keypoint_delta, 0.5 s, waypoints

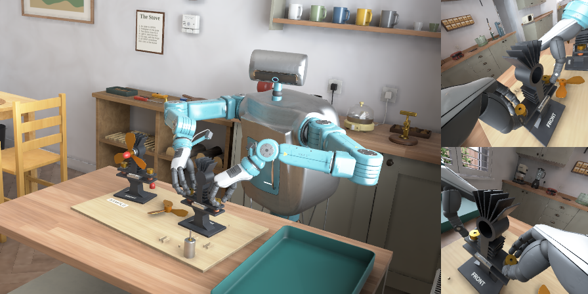R -57 580 1424, 37 91 -19, -46 1 -89, 26, tips 15 25 125, 21 64 125, 3 68 125. L 40 578 1352, -16 94 30, 88 0 48, 19, tips 15 -31 124, 22 -70 126, 3 -59 124. Base. Camera 707, 2 29 96, 100 -7 0

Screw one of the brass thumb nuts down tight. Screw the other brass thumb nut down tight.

R500500500502500504498500496t501499500i500505500m501501500 L500500500509500505491500495t500506501i500501499m501490501 B500500500
